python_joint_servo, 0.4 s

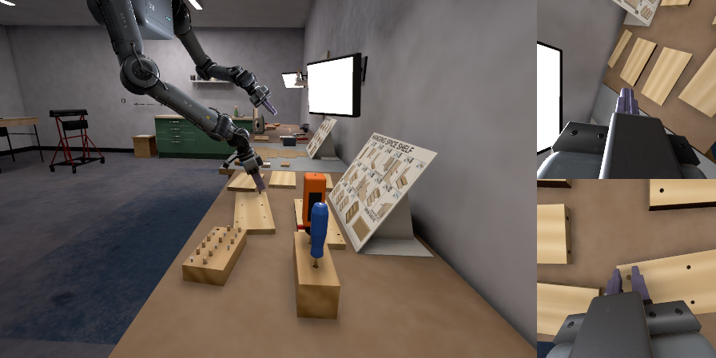R joints 11 8 -39 58 0 -40 33, 478 -109 911, 42 7 -91, 15 -99 -1, 20. L joints 13 49 -45 112 -16 -43 -3, 512 197 1182, 68 -22 -70, -73 -19 -66, 0. Torso joints 781. Base. Camera 548 -1087 1227, -4 96 -28, 100 5 2
right.servo_j([0.185, 0.143, -0.688, 1.016, -0.003, -0.691, 0.568])
right.gripper.move(0.020)
left.servo_j([0.235, 0.861, -0.778, 1.951, -0.280, -0.758, -0.060])
left.gripper.move(0.000)
torso.move(0.781)
base.move(0.000, 0.000, 0.000)

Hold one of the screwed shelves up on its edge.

right.servo_j([0.171, 0.184, -0.701, 1.117, -0.025, -0.756, 0.605])
left.gripper.move(0.001)
